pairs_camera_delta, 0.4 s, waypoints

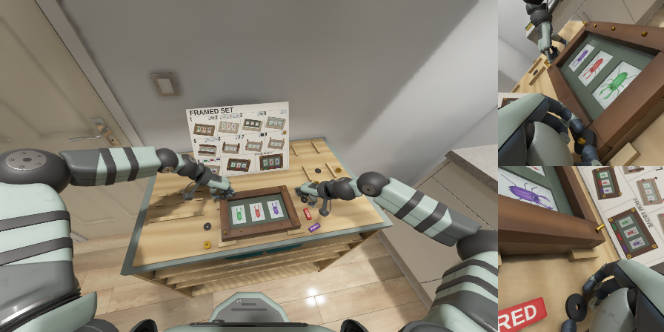R 224 140 680, 1 68 73, -64 -56 53, 24, tips 13 14 90, 13 64 91, 5 37 62, -8 34 56. L -98 121 641, 2 72 69, -99 13 -11, 12, tips 14 -22 90, 14 -55 92, 5 -38 54, -9 -36 48. Base. Head 0 47. Camera 1451, 0 -68 -73

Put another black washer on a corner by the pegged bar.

R: position x=+0 y=+1 z=+0 rotation rx=-0.1 ry=+0.0 rz=-0.1 grip=-7 thumb thumb_x=+1 thumb_y=+5 thumb_z=+0 index index_x=+1 index_y=-5 index_z=+1 middle middle_x=+0 middle_y=+0 middle_z=-1 ring ring_x=+0 ring_y=+0 ring_z=-1 | L: position x=+0 y=+0 z=+0 rotation rx=+0.0 ry=+0.0 rz=+0.1 grip=+1 thumb thumb_x=+0 thumb_y=+1 thumb_z=+0 index index_x=+0 index_y=-1 index_z=+0 middle middle_x=+0 middle_y=+0 middle_z=+0 ring ring_x=+0 ring_y=+1 ring_z=+1 | base forward=+0 left=+0 turn_left=+0.0
